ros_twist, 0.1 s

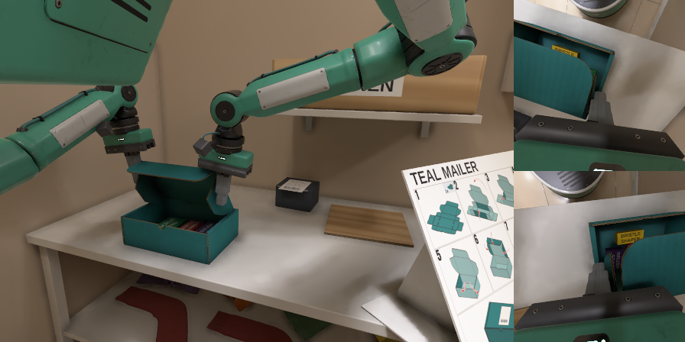R 498 -143 132, 10 12 -99, 29 95 15, 0. L 585 76 153, 4 -15 -99, 26 96 -14, 0. Base. Camera -163 -215 377, 97 -1 -26, -1 -100 2

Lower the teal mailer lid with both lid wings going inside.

right_twist: {linear: {x: -0.042, y: 0.009, z: -0.079}, angular: {x: 0.00, y: 0.00, z: 0.00}}
right_gripper: {position: 0.000}
left_twist: {linear: {x: -0.080, y: 0.019, z: -0.111}, angular: {x: -0.01, y: 0.05, z: -0.08}}
left_gripper: {position: 0.002}
cmd_vel: {linear: {x: 0.000, y: 0.000}, angular: {z: 0.00}}
